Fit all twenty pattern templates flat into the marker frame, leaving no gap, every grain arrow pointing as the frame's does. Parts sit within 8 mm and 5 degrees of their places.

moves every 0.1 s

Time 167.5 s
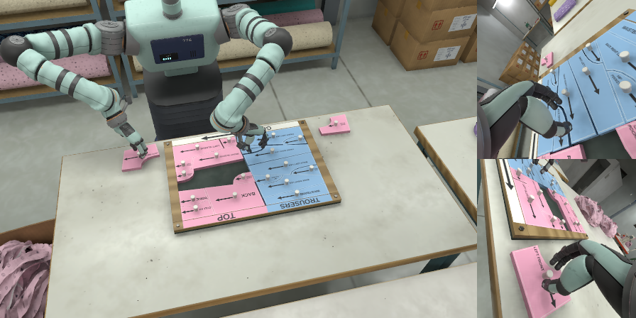C549 R411739466500600500572500431026t513520604i520559605m506559605e329665503 L507733463501600499417500444033t513483604i520437605m506438605e524666511

R500509501i500495500m500495500 L551499526501532500500t500499500i500500501m500501500
R500505501t500504500i500495500m500495500 L551499525501532500500t500498500i500501500m500501500
Rt500504500i500495500m500495500 L551499525501532500500t500501500m500499500e549496544
Rt500504500i500495500m500495500 L551499526500532500500
Rt500504500i500495500m500495500 L551499526500532500500
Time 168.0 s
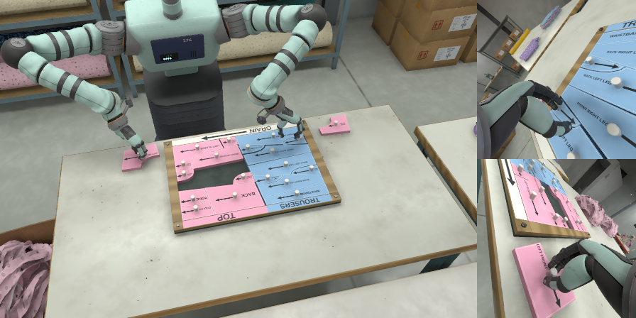C549 R411742465500600500572500431013t513525604i520551605m506551605e329667502 L535733477500600499400500504032t513483604i520438605m506438605e552661535

Rt500504500i500495500m500495500 L551498526500532500500
Rt500504500i500495500m500495500 L551498526500532499500m500501500
Ri500494500m500499500 L550499526500532499500
Rt500502499i500498499m500499499 L550499527500532500500
Rt500504499i499499499m500498499 L550498527500532500500
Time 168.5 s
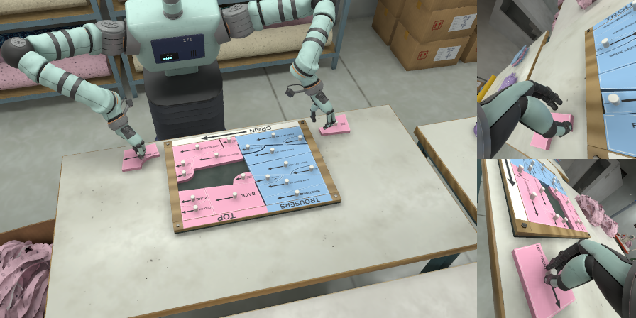C549 R411742466500600500572500431006t513527605i521545606m506547605e329667502 L566733493499600500425499566032t513483604i520438605m506439605e567666575

R500498501i499500499 L547499526500530500500
R499494501 L536504520500523499500
R499488501 L522508512499515499500
R499479500 L510505505
R500473500 L502500502500502500500
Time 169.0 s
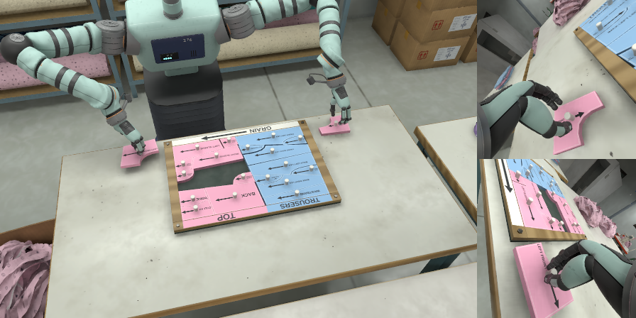C549 R411735466500600500572500431006t513528605i520546605m506547606e328665504 L580736500500600500449500586032t513483604i520438605m506439605e567670592

R500480501
L499498501
R499498501
hold
hold
hold
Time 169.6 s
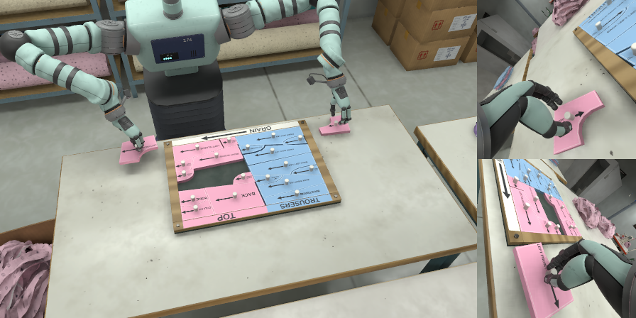C549 R411732466500600500572500431006t513528605i520546605m506547606e328663505 L580736501500600500449500586032t513483604i520438605m506439605e567670592

L498498500
hold
L498498500
hold
hold
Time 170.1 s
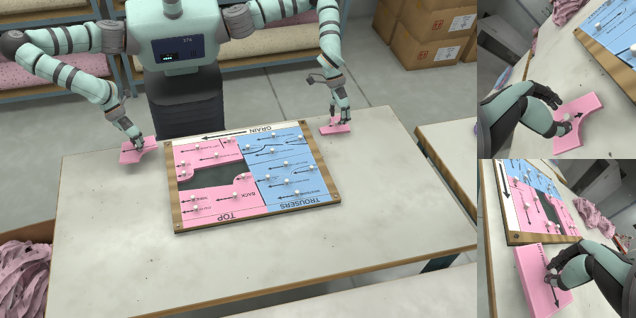C549 R411732466500600500572500431006t513528605i520546605m506547606e328663505 L579736500500600500449500586032t513483604i520438605m506439605e567670592

hold
R508492498501500502500
R519487495502500504500
R536490490502500504500e539488471
R550495487502501504500
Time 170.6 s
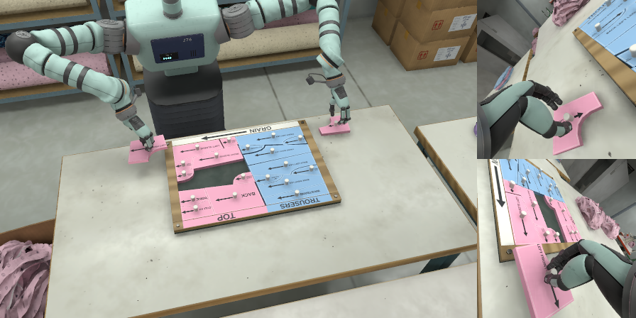C549 R423729462494600503572506431006t513528605i520546605m506547606e337660498 L579736500500600500449500586032t513483604i520438605m506439605e567670592

R556498486
R556498486
R555498485
R555498485499501499500
R556498486m499497498
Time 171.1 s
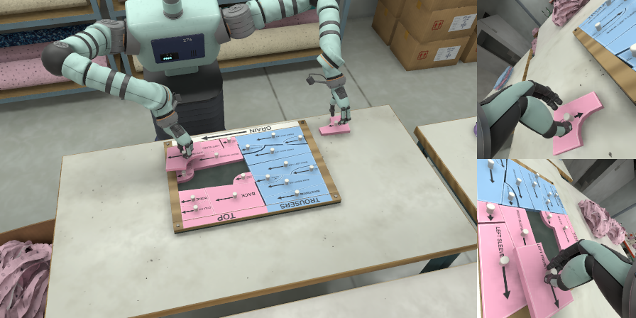C549 R451729455492600504571508430006t513528605i520546605m506547606e368660484 L579736500500600500449500586032t513483604i520438605m506439605e567670592

R556498486
R556498485499501499500
R553499485
R544500488
R533502492
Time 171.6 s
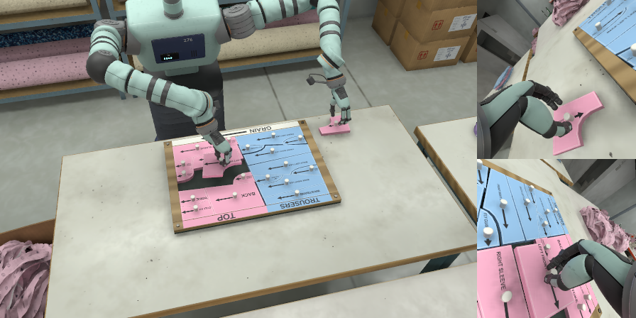C549 R482729447492600504570508429006t513528605i520546605m505547605e397666483 L580736500500600500449500586032t513483604i520438605m506439605e567670592

R519509495
R508514497
R501510499
hold
hold
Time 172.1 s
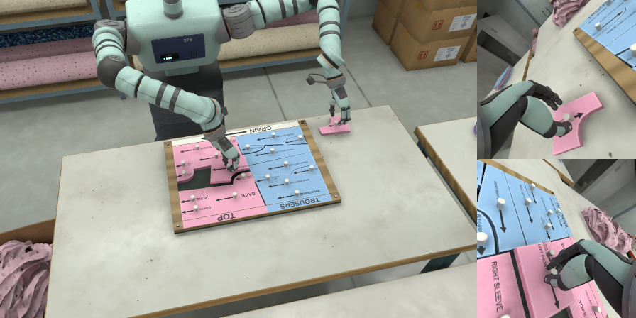C549 R486734446493600504570507429006t513528605i520546605m505547605e403671483 L579736500500600500449500586032t513483604i520438605m506439605e567670592

R499498501
hold
R499499501502499499500
R499500501504498499500m500499500
R499500500504498499500
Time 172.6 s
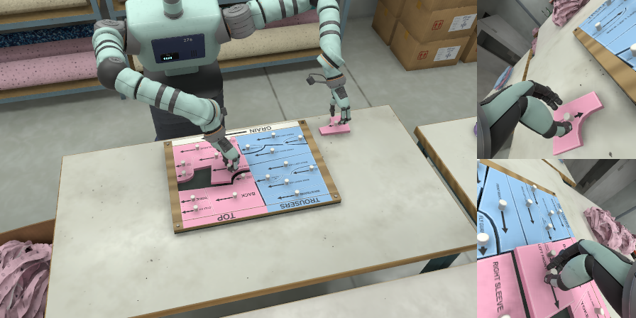C549 R486735446494600507572509431006t513528605i520546605m505547605e403672483 L579736500500600500449500586032t513483604i520438605m506439605e567670592

R499501501
R499503502500500500500
R499504501
R499502500
R500500499
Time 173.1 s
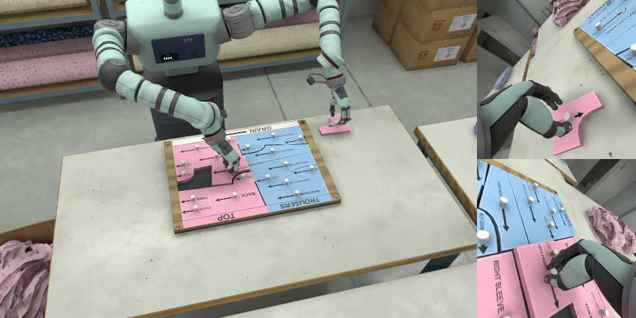C549 R486737446494600508572510431006t513528605i520546605m505547606e403674483 L579736500500600500449500586032t513483604i520438605m506439605e567670592

R499502500497500498500
R498504502494500497500
R499504503494500497500
R500503502496500498500
R500502501498500499500
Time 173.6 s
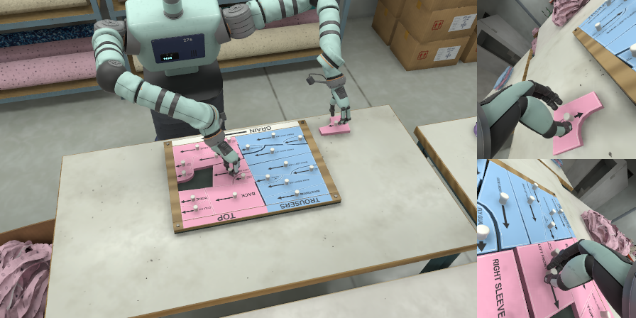C549 R487739446498600500572501431006t513528605i520546605m505547606e402674482 L579736500500600500449500586032t513483604i520438605m506439605e567670592

R500500501
hold
hold
Rt500502500 L499504501t500496500i500504500m500505500
R499498501500500499500t500501500i500501500m500501500 L499510501
Rt500499500 L499511501t500496500i500504500m500505500
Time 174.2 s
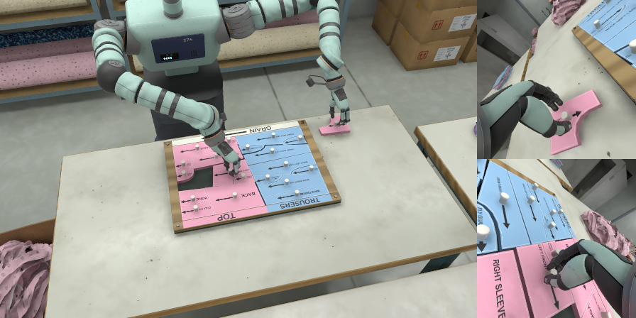C549 R487740446499600500572501431007t513527605i520546605m505547605e402674482 L579739500500600500449500586027t513481604i520441605m506442605e567670591

Rt500498500i500502500m500502500 L499508501t500497500i500504500m500505500
Rt500498500i500503500m500503500 L499504501500500499500t500497500i500504500m500505500
R498497501t500497500i500503500m500503500 Lt500497500i500504500m500505500
R498488501t500493499i500510500m500509500 Lt500497500i500504500m500505500
R499479501500500499500t500491499i500512500m500512500 Lt500496500i500504500m500505500
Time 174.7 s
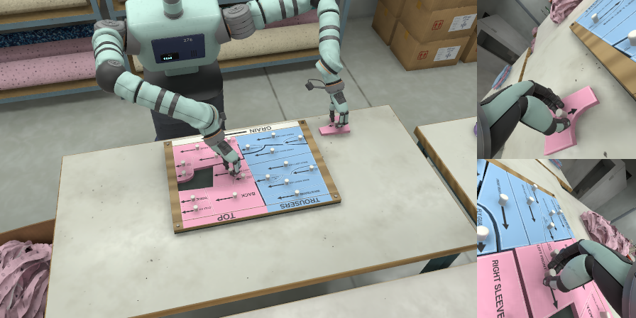C549 R487738446499600500572501431016t512523605i520551605m505552605e401673482 L580742500500600500449500586016t513477604i520447605m506449605e567670590

R499484502t500494500i500510500 Li500504500m500505500
Lt500496500i500504500m500505500
Lt500496500i500504500m500505500
Lt500498500i500504500m500501500
L499498501t500501500i500505500
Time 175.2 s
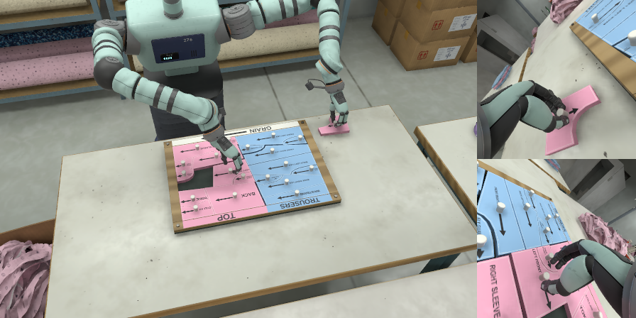C549 R487734446500600500572500431032t512517605i520561605m505562605e401671482 L580742500500600500449500586006t513473605i520452605m506455606e567669590

R499498501 Lt500497499i500501499m500502499
Lt500496499
L499497501t500495499m500503499
L499493501
R498498501 L498487501i499502500
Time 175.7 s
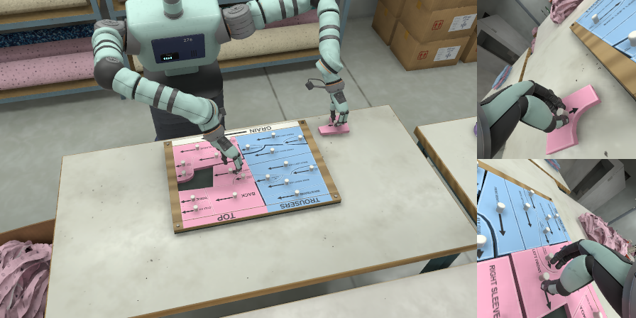C549 R487734446500600500572500431032t512517605i520561605m505562605e401671482 L580741500500600500449500586005t513472604i520452605m506457605e567669591

L498478501
L499472501
L499480500
L499491500
hold
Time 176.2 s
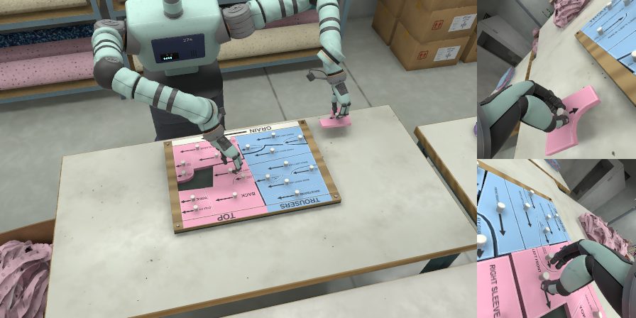C549 R487734446500600500572500431032t512517605i520561605m505562605e401671482 L579732500500600500449500586005t513472604i520452606m506457605e566669593

hold
R489495502500502499500 L490492497498500497500e501503497
R476491503500505499500 L478486491496500494500
R457489504500509500500e468482499 L459489483496500493500
R442488504500512500500e455477502 L444495475496500493500
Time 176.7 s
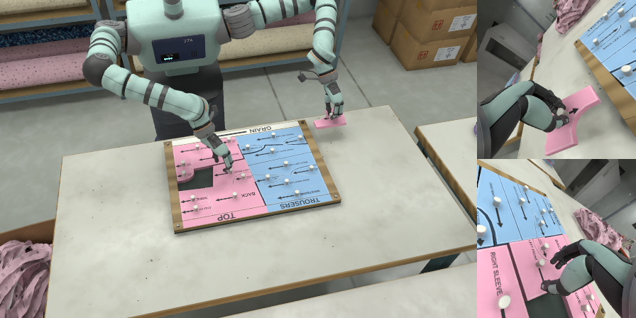C549 R480732446500600500568500427032t512517605i520561605m505562605e391666482 L573729497506600497449506586005t513472604i520452606m506457605e567669590

R435490505501514500500 L439498471
R434491505501514501500 L439499471499501499500
R434490505501514501500 L440499471e490486439
R434489505501515501500 L440498471
R433489505501515501500 L440497471
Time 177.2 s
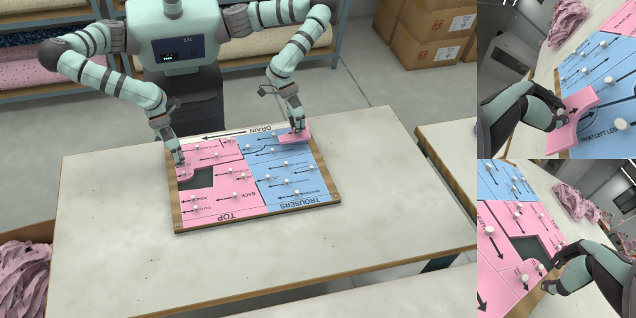C549 R442726448501600500545499411032t512517605i520561605m505562605e362657487 L538729479511599494450511586005t513472604i520452606m506457605e563662559

R433489506501514501500 L439498472500501500500
R433489505500514501500 L439498472
R434489505500514501500 L440498471
R434490505501515501500 L440498471
R434490505501515500500 L440498471499501501500
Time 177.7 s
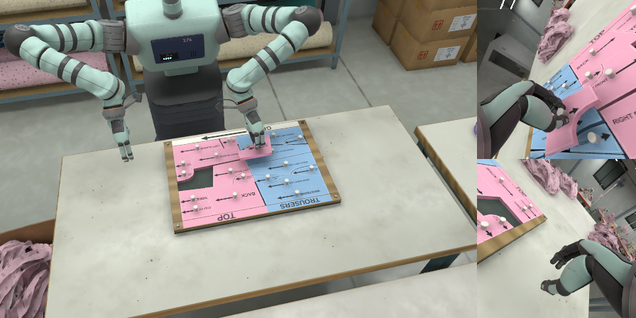C549 R406721450501600500519500402032t512517605i520561605m505562605e335656503 L505729462511599494450511586005t513472604i520452606m506457605e544659527

R435490505501514501500 L440498472
R435489505500514501500 L440498472
R435489505500515501500 L441498471500501500500
R434489505501515501500 L443498472
R434489505501514501500 L453499477m499500500
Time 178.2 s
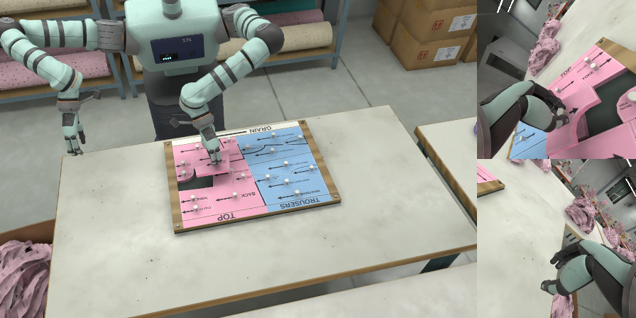C549 R370716452501600500492500400032t512517605i520561605m505562605e315664525 L472729445511599495451510587005t513472604i520452606m506457605e514663509

R438489506500514501500 L466502483
R454491505500511501500 L481509490
R471494503501507501500e495508510 L493514495
R487496501 L499510498499501501500
R497497501
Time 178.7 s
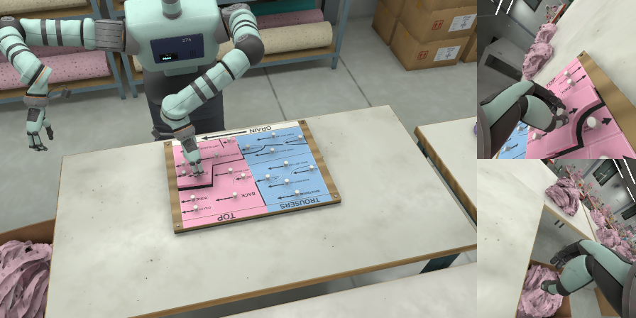C549 R348713453501600501476501403032t512517605i520561605m505562605e309670537 L461734439511599494452510587005t513472604i520452606m505456605e503668505

L502498501499501500500
hold
hold
hold
L502498501
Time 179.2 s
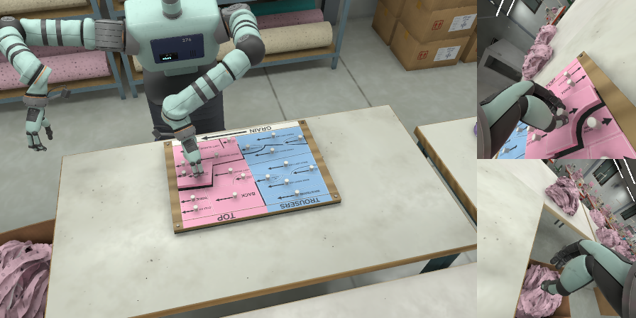C549 R348713453501600501476501403032t512517605i520561605m505562605e309670537 L461734439511599493452511587005t513472604i520452606m505456605e503668505

R502498500 L503498501
hold
hold
hold
L500499502500498498500
L499499503499497496500
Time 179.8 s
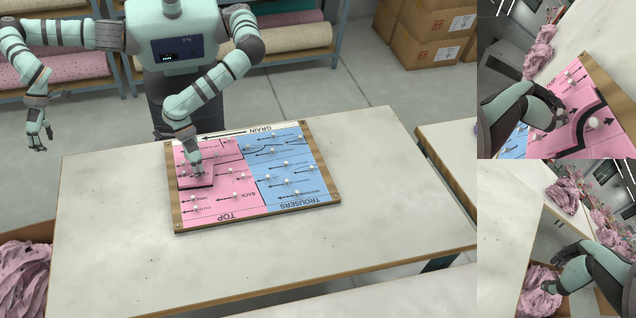C549 R348713453501600501476501403032t512517605i520561605m505562605e310670537 L461734439512599494451512587005t513472604i520452606m505456605e503668505

L499499502
L500501501
L501504501
L501505502
hold
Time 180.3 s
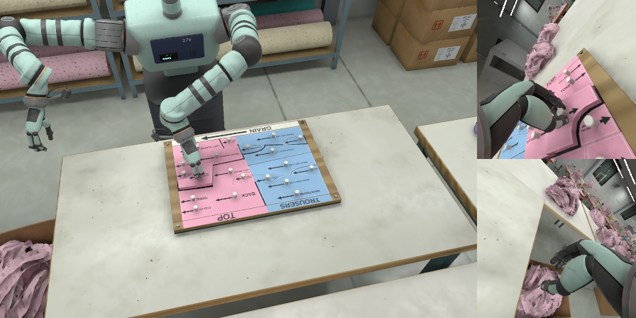C549 R348713453501600501476501403032t512517605i520561605m505562605e310670537 L461736440515599493450513586005t513472604i520452606m505456605e501669504

L499500502500499500500
L500502502501499503500
L502504501501500505500
L503505500501500505500
L503504501501500504500
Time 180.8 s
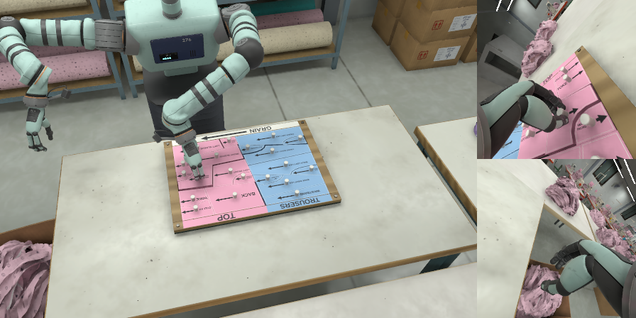C549 R348713453501600501476501403032t512517605i520561605m505562605e310670537 L461738440510599494449510586005t513472604i520452606m505456605e503671504

L501501501501500503500
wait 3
Lt500498500
Lt500499500i500501500
Lt500501500i500499500m500499500
Lt500501500i500498500m500498500
Lt500502500i500498500m500497500
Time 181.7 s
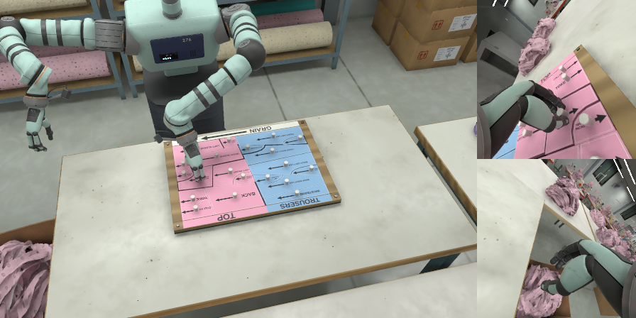C549 R348713453501600501476501403032t512517605i520561605m505562605e310670537 L461740440507600496449507586008t512473605i520450606m505455605e504672504

L501497501501500501500t500503500i500497500m500497500
L502488501503501504500t500506500i500494500m500492500
R501497502 L503477502504501506500t500511500i500489500m500485500
L505470505503499505500t500508500
L509467509501498502500t500504500
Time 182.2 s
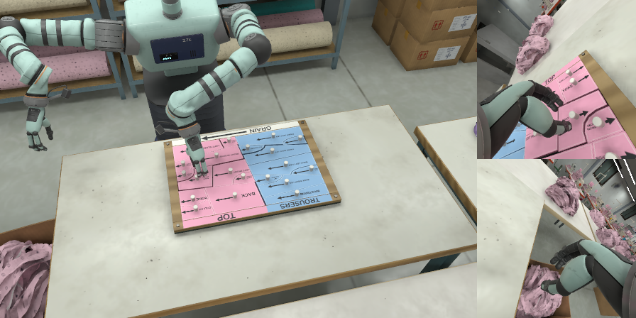C549 R348713453501600501476501403032t512517605i520561605m505562605e309670537 L463730441500600500448500586030t512483605i520439606m505440605e508668506

L517462517500497500500
L524457523500496500500
L527455526500495500500
L528455526501495500500e525476520
L527456526501495500500e523477522
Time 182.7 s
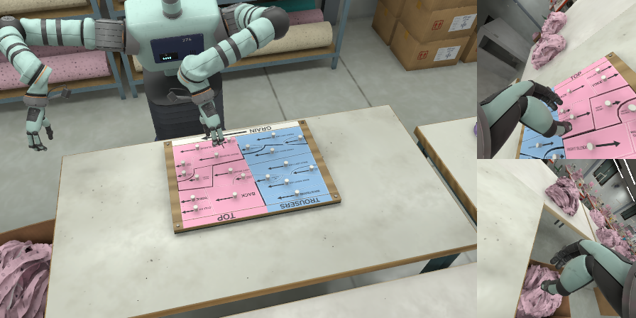C549 R348713453501600501476501403032t512517605i520561605m505562605e309670537 L475707453499600500442500581032t512483605i520438606m505439605e521652515

L526458525501495500500
L520468520501496499500m501500500
L513479513
L506489506
L502496502
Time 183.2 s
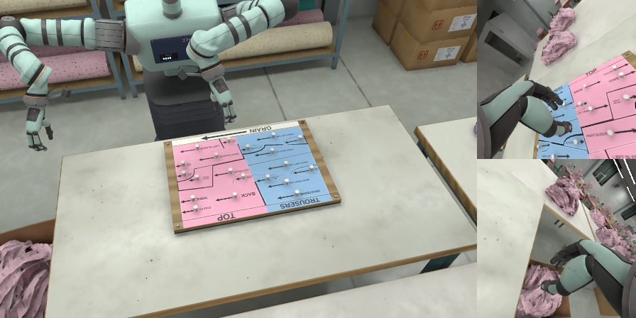C549 R348713453501600501476501403032t512517605i520561605m505562605e309670537 L482695460500600500438500579032t512483605i520438606m506439605e528644525

hold
R501498501
hold
hold
hold
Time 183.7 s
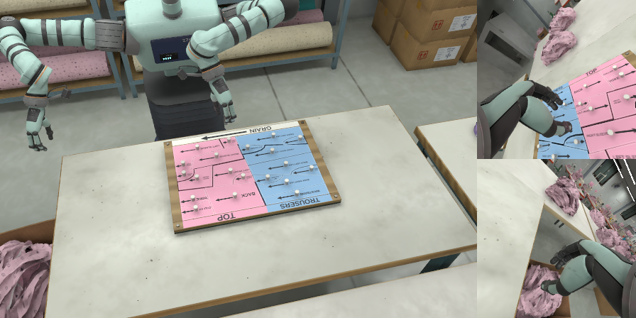C549 R348713453501600501476501403032t512517605i520561605m505562605e310670537 L482695460500600501438500579032t512483605i520438606m506439605e528644525

hold
hold
hold
hold
hold
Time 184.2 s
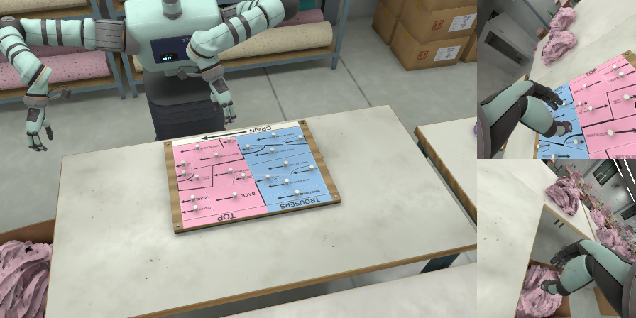C549 R348713453501600501476501403032t512517605i520561605m505562605e310670537 L482695460500600501438500579032t512483605i520438606m506439605e528644525

done
